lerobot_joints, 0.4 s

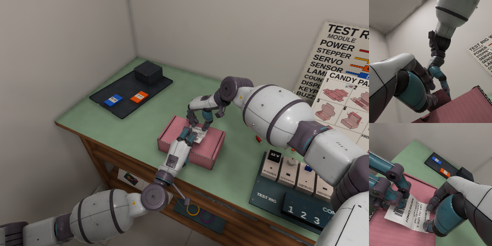R joints 98 31 -90 80 -79 49 144, 782 1 896, -1 0 -100, 23 97 0, 26, tips 21 35 154, 29 80 155, 6 81 154. L joints 31 21 -48 108 -86 -49 95, 685 -3 916, 95 -2 -32, -32 1 -95, 13, tips 22 -41 153, 30 -73 154, 6 -74 154. Torso joints 490. Base. Camera 181 -178 1558, 64 26 -72, 39 -92 1
{"right_j1.pos": 98.1, "right_j2.pos": 30.9, "right_j3.pos": -90.5, "right_j4.pos": 80.1, "right_j5.pos": -79.2, "right_j6.pos": 49.0, "right_j7.pos": 144.1, "right_grip.pos": 22, "right_thumb_x.pos": 21.0, "right_thumb_y.pos": 34.7, "right_thumb_z.pos": 153.7, "right_index_x.pos": 29.4, "right_index_y.pos": 80.4, "right_index_z.pos": 154.9, "right_middle_x.pos": 5.7, "right_middle_y.pos": 81.4, "right_middle_z.pos": 154.3, "left_j1.pos": 30.8, "left_j2.pos": 21.3, "left_j3.pos": -47.9, "left_j4.pos": 108.2, "left_j5.pos": -86.5, "left_j6.pos": -49.3, "left_j7.pos": 95.4, "left_grip.pos": 11, "left_thumb_x.pos": 21.5, "left_thumb_y.pos": -40.6, "left_thumb_z.pos": 152.7, "left_index_x.pos": 29.6, "left_index_y.pos": -73.4, "left_index_z.pos": 154.1, "left_middle_x.pos": 6.0, "left_middle_y.pos": -73.8, "left_middle_z.pos": 154.4, "t1.pos": 489.6, "forward.pos": 0.0, "left.pos": 0.0, "turn_left.pos": 0.0}

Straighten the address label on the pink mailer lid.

{"right_j1.pos": 97.8, "right_j2.pos": 30.7, "right_j3.pos": -90.6, "right_j4.pos": 79.8, "right_j5.pos": -79.3, "right_j6.pos": 48.7, "right_j7.pos": 143.7, "right_grip.pos": 22, "right_thumb_x.pos": 18.7, "right_thumb_y.pos": 35.7, "right_thumb_z.pos": 153.5, "right_index_x.pos": 29.1, "right_index_y.pos": 82.8, "right_index_z.pos": 155.7, "right_middle_x.pos": 5.7, "right_middle_y.pos": 82.0, "right_middle_z.pos": 154.4, "left_j1.pos": 30.4, "left_j2.pos": 21.4, "left_j3.pos": -47.9, "left_j4.pos": 108.7, "left_j5.pos": -86.5, "left_j6.pos": -49.4, "left_j7.pos": 95.1, "left_grip.pos": 17, "left_thumb_x.pos": 21.5, "left_thumb_y.pos": -34.6, "left_thumb_z.pos": 152.8, "left_index_x.pos": 29.6, "left_index_y.pos": -74.7, "left_index_z.pos": 154.2, "left_middle_x.pos": 6.0, "left_middle_y.pos": -74.7, "left_middle_z.pos": 154.5, "t1.pos": 489.1, "forward.pos": 0.0, "left.pos": 0.1, "turn_left.pos": 0.0}
